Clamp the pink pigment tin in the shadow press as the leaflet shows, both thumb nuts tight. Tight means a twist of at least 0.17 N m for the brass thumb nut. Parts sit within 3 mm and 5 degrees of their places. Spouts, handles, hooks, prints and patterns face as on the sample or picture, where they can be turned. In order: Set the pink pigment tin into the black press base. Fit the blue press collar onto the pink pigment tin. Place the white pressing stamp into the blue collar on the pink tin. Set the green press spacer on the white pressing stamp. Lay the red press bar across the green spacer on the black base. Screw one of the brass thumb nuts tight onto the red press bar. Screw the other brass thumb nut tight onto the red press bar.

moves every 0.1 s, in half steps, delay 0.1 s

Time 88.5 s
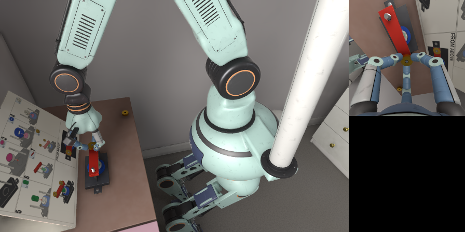C542 R442632360500600500423500564021t500481646i516509646m483509646e491498370

R501498502502606499500
R501500502500606500500
R500500500500608500500i487494493m513492493
R500498500500608500500
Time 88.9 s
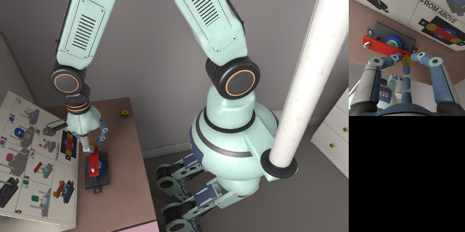C542 R442632360500600500492500600021t500481646i515509646m483509646e490499370

R500500500500606500500
R500500500500608500500
R500498500500606500500
R500500500500600500500
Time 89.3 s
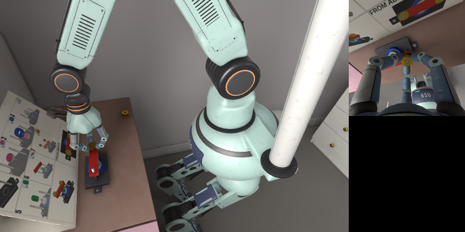C542 R442632360500600500566500575021t500481646i516509646m483509646e490499370

R500500500500564500500
hold
hold
R500498500500500500500
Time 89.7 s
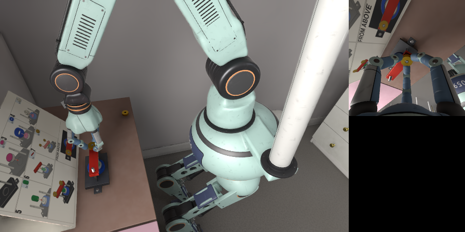C542 R442633360500600500593500536021t500481646i516509646m484509646e490499370

Rt500507497i490496496m510494495
Rt500502499i497499499m503498499
Rt500499500i501501500m499500500
Rt500497500i503501500m497501500
Rt500495500i504502500m496502500
Rt500493500i506504500m494504500
Rt500495500
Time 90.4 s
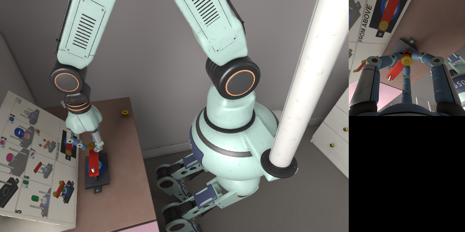C542 R442632360500600500593500536029t500477646i519511646m480511647e491498370

Rm497502500
hold
hold
R500498500
R502484504
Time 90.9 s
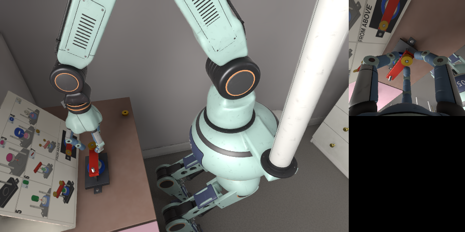C542 R442632360500600500593500536038t500473646i524514647m476514647e491498370

R503470512500492500500
R509470533500466500500
R514480555500438500500
R514494561500418500500
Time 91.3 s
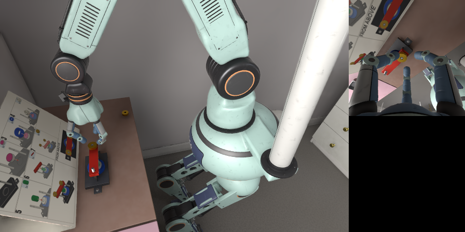C542 R444627365500600500586500551038t500473646i524514647m476514647e495496372

R513504557500408500500
R514510555502406499500
R513512553503406501500
R513514553501404502500
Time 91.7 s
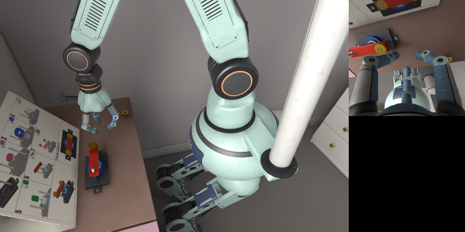C542 R447628378500600500536500593038t500473646i524514647m476514647e496494376

R513514553500404500500
R511512554500406500500
R514512555500404500500
R514514555500404500500
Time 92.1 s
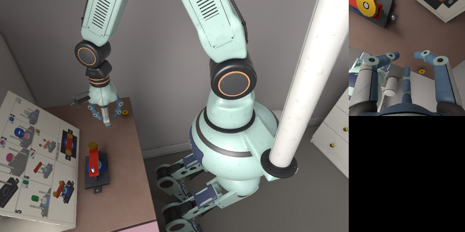C542 R449631389500600499466500594038t500473646i524514647m476514647e495495380

R513514553500404500500
R513514553503406501500
R513514553503406501500
R514514555500404500500
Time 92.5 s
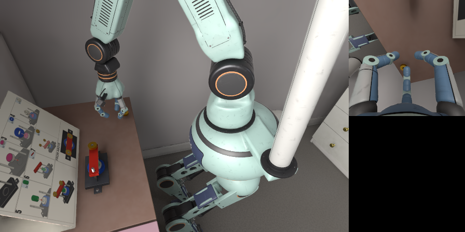C542 R452634401500600500413500550038t500473646i524514647m476514647e493496385

R512514556500404500500
R513518557500410500500
R515522559501420502500
R513528547503448501500
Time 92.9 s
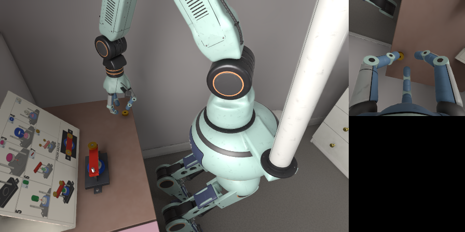C542 R455637413500600499401500484038t500473646i524514647m476514647e491498391

R508526529502476499500
R503516514
R502506504
hold
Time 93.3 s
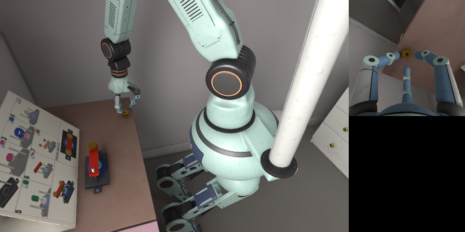C542 R457642419500600500405500467038t500473646i524514647m476514647e487501396

hold
hold
R500512500
R502524499
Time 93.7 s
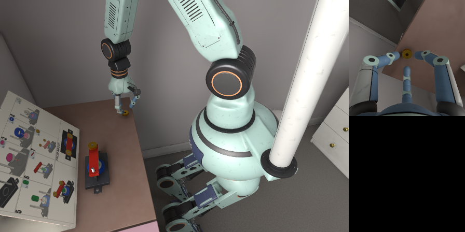C542 R457642419500600500405500467038t500473646i524514647m476514647e487501396

R502528499
R502528499
R500524500
R500518500
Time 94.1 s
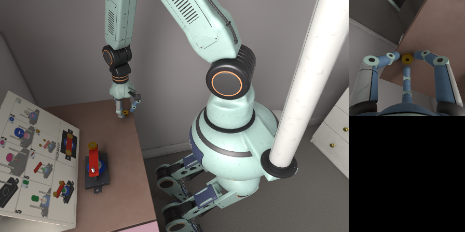C542 R457648419500600500405500467038t500473646i524514647m476514647e483505397

hold
hold
hold
Rt500504500i496498500m504498500
hold
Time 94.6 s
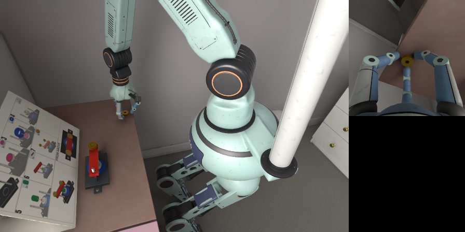C542 R457649419500600500405500467038t500473646i524514647m476513647e482506398

Rt500504500i496498500m504498500
Rt500504500i496497500m504498500
Rt500504500i496497500m504498500
Rt500504500i496497500m504498500
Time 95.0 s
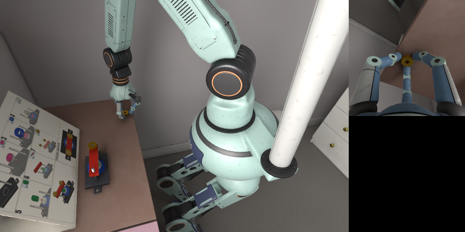C542 R457649419500600500405500467027t500479646i519511647m481511647e482506398

Rt500504500i495497500m504497500
Rt500499500i498499499m501499499
R500502500t500503498i494497497m506497497
Rt500507496i489494494m511494494
Rt500510496i487493494m513493494
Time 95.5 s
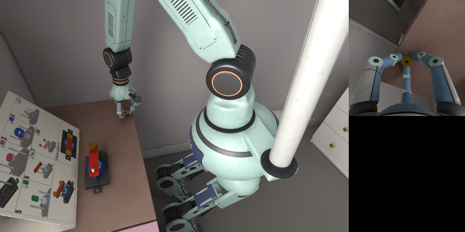C542 R457649419500600500405500468023t500481646i517509647m483509646e482506398

Ri488493494
R500494500
R499486498
R498472486500494500500
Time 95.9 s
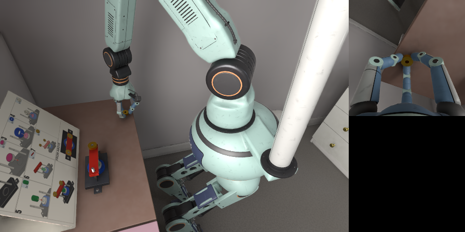C542 R457648418500600500405500467021t500482646i517509646m484509646e483505397

R497456467500484500500
R495452446500462500500
R492462434500436500500
R492472428500416500500
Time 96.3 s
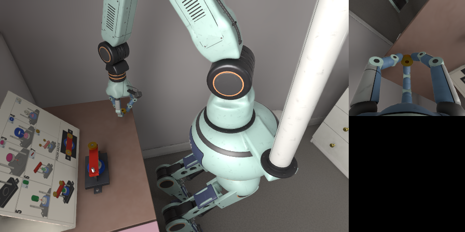C542 R456640410500600500414500448021t500482646i517509646m484509646e488500392

R492478428500410500500
R493480429498410501500
R493480429498408501500
R494480431499408498500
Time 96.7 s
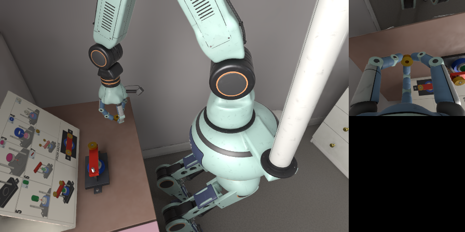C542 R455635395500600500465500406021t500482646i517509646m484509646e493496383

R493480429499408498500
R491480430498408501500
R491478430498408501500
R493480429498408501500
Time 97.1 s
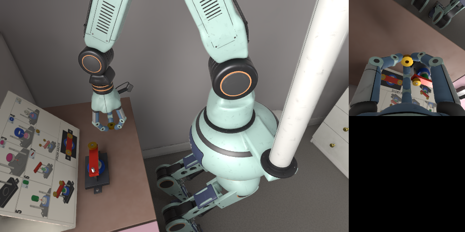C542 R453631380500600500534500406021t500482646i517509646m484509646e496494377

R493480429498410501500
R494480431500410500500
R494480431500408500500m512495495
R493480429498408501500
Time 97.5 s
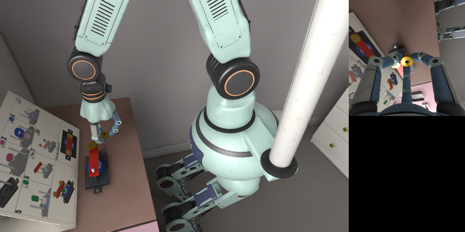C542 R451627364500600501586501448021t500482646i517509646m484509646e499493373

R493480429497408499500
R492482428499414498500
R492482421500426500500
R493490429498446501500
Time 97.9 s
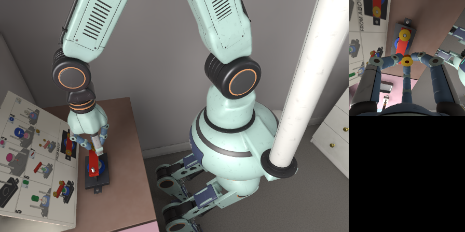C542 R449622349500600501599500512021t500482646i517509646m484509646e501493368

R495502450498474501500
R498506473
R500504489
hold
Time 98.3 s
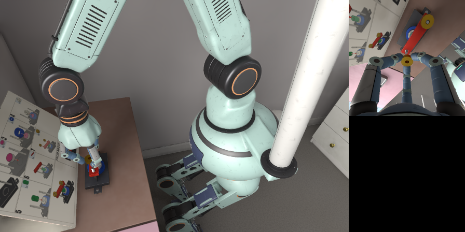C542 R448622339500600500595500530021t500482646i517509646m484509646e499494364

R500500500
hold
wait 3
R498516501
R498530501
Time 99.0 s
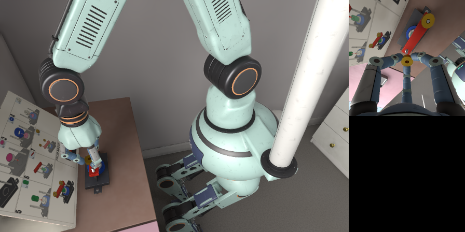C542 R448623339500600500596500529021t500482646i517509646m484509646e499494364

R500532500
R500526500i487494493m511494494
R500518500
R500512500
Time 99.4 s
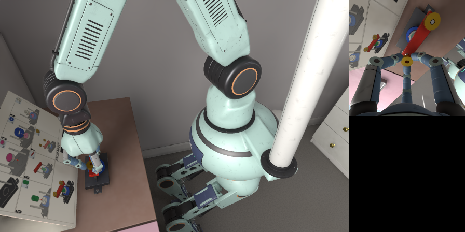C542 R448629339500600500596500529021t500482646i517509646m484509646e495497362

R500506500
hold
hold
hold
R500504500
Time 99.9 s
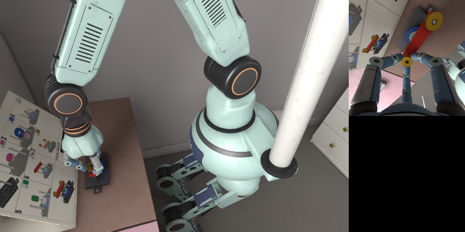C542 R448630339500600500596500529021t500482646i516509646m483509646e494498362

R500508500
R500510500
R500510500500506500500
R500506500500542500500
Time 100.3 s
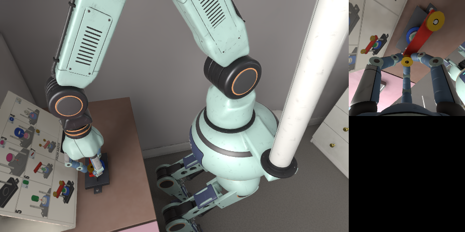C542 R448632339500600500596500529021t500482646i516509646m483509646e493498362

R501502502500584500500
R501500502500602500500
R501500502500604500500i488493494m512495494
R500500500499606498500
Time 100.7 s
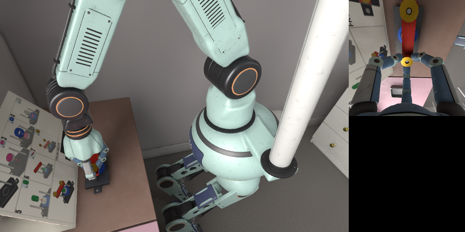C542 R448632339499600500595500470021t500482646i516509646m483509646e493499361

R502500499499608498500
R502500499502606499500
R502500499502604499500
R502500499500606500500
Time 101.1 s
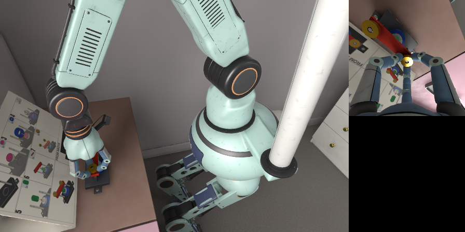C542 R448632339500600500546500411021t500482646i517509646m484509646e493499361

R502500499500606500500
R502500499500606500500
R501500497500606500500
R501500497500606500500
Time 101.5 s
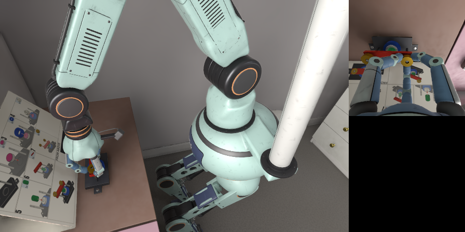C542 R448633339500600500468500405021t500482646i517509646m484509646e493499361

R501500497500604500500
R501500497498606501500
R499500498498606501500i488495495m512494495
R498500496500606500500
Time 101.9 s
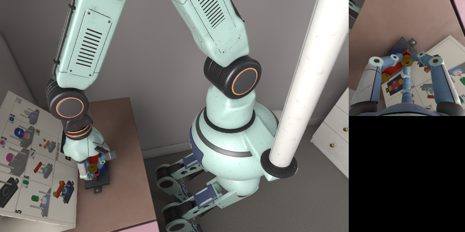C542 R448633339500600500406500465021t500482646i516509646m484509646e493499361

R498500496500606500500
R498500496500606500500
R497500499498606501500
R497500499498606501500
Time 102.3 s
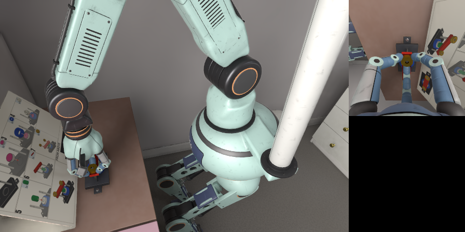C542 R448633339500600501405500532021t500482646i516509646m483509646e492499361

R497500499500606500500
R497500499500606500500
R497500499500606500500
R497500499500606500500
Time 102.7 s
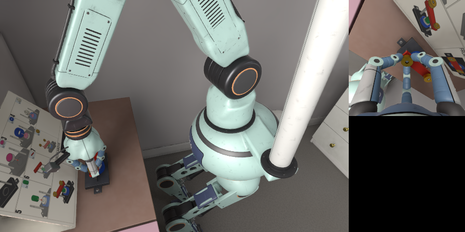C542 R448633339500600500466500594021t500482646i516509646m483509646e492499361

R497500499500606500500
R498500501500606500500
R498500501501606502500
R498500501501606502500
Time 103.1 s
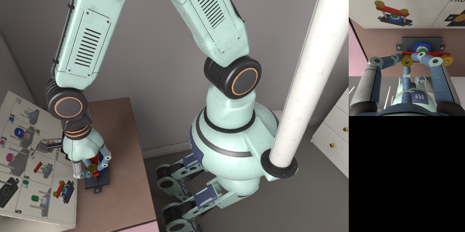C542 R448633339500600500533500594021t500482646i516509646m483509646e492499361

R498500501500598500500
R499500503500562500500
hold
R498500501500504500500i489493495m513494494
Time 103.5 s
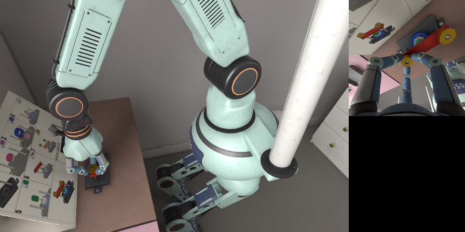C542 R448633339500600500579500561021t500482646i516509646m483509647e492499361

hold
Rt500506497i492495496m510496495
Rt500502499i497498499m503498499
Rt500499500i501501500m499500500
Rt500497500i503502500m497501500
Rt500495500i504503500m496502500
Rt500493501i505503500m495503500
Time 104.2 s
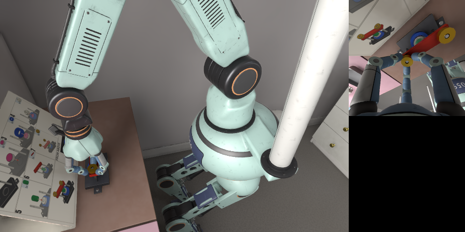C542 R448633339500600500579500561025t500480646i518510647m481510647e492499361

Rt500495501
Rm498501500
R500500500500492500500m500501500
R500500500500456500500
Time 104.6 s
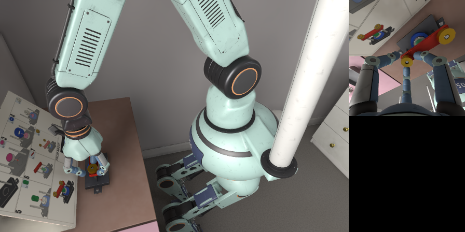C542 R448633339500600500579500561036t500474647i522513647m477513647e492499361

R500500500500416500500
R502500499500398500500
R502500499500394500500
R500500500500394500500
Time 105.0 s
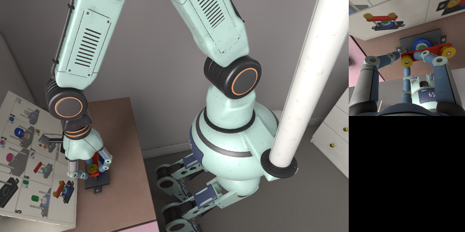C542 R448633339500600500539500592036t500474647i522513647m477513647e492499361

R500500500500394500500
R500500500500394500500
R500500500500394500500
R500500500500392500500
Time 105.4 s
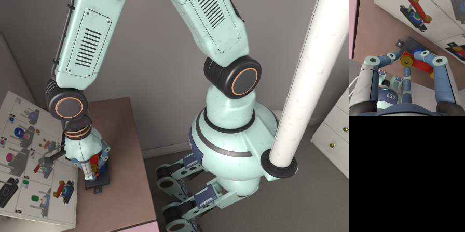C542 R448633339500600500462500592036t500474647i522513647m477514647e492499361

R500498500500392500500
R500498500500394500500
R500500500500396500500
R500500500499396498500
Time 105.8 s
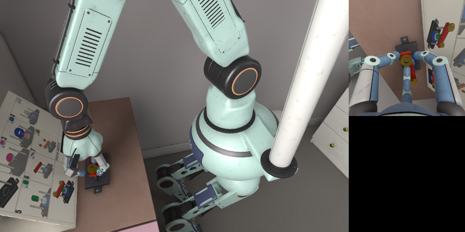C542 R448632339500600500407500537036t500474647i522513647m477514647e493499361

R500500500499394498500
R500500500500394500500
R500500500500394500500
R500500500500394500500
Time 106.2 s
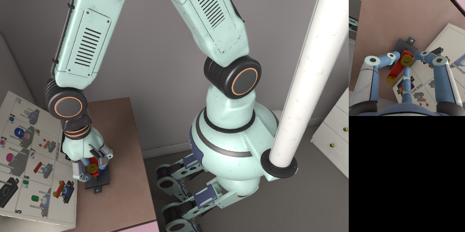C542 R448632339500600500408500460036t500474647i522513647m477514647e492499361

R500500500498396501500
R500500500498394501500
R500500500500394500500
R500500500500394500500
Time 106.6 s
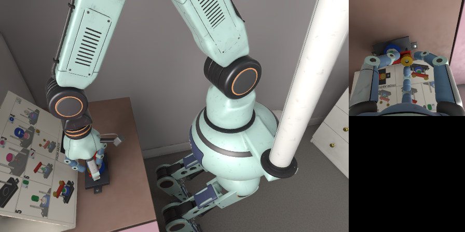C542 R448632339500600500464500407036t500474647i523513647m477514647e493499361

R500498500500394500500
R500498500500394500500
R500500500501394502500
R500500500501394502500
